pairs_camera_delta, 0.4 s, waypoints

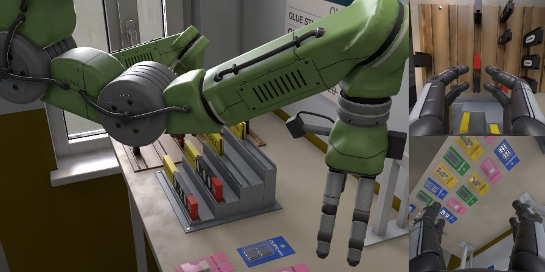R 193 109 598, 2 89 46, 39 -43 81, 126, tips 18 -74 147, 18 74 147, -18 74 147, -18 -74 147. L -53 -19 1163, -8 73 68, 94 -18 30, 29, tips 19 23 147, 18 -22 147, -18 -22 146, -18 22 147. Base. Camera 1429, -2 -89 -46

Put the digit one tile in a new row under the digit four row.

R: position x=+0 y=+0 z=+0 middle middle_x=+0 middle_y=+0 middle_z=+0 | L: position x=+1 y=+19 z=+9 rotation rx=+0.7 ry=-0.4 rz=-0.3 grip=-16 thumb thumb_x=+0 thumb_y=-6 thumb_z=-1 index index_x=+0 index_y=+7 index_z=-2 middle middle_x=+0 middle_y=+6 middle_z=-1 ring ring_x=+0 ring_y=-7 ring_z=-1 | base forward=+0 left=+0 turn_left=+0.0
